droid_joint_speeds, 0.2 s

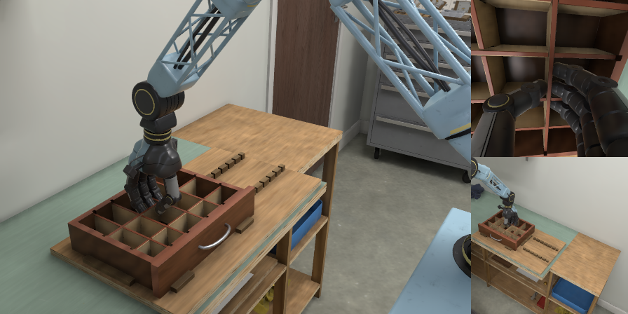R joints -7 40 -4 100 4 33 -2, 775 49 82, 12 0 -99, 99 6 12, 0, tips 0 -14 175, 30 10 178, 0 10 178, -30 10 178. Torso joints 468. Base. Camera 60 725 700, 52 -73 -45, -81 -59 1

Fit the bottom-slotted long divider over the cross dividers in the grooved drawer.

[0.00, -0.02, 0.00, 0.01, 0.00, 0.01, 0.00, 0.98, 0.000, -0.098, 0.043, 0.000, 0.050, 0.018, 0.000, 0.059, 0.021, 0.000, 0.051, 0.019, -0.001, 0.000, 0.000, 0.00]
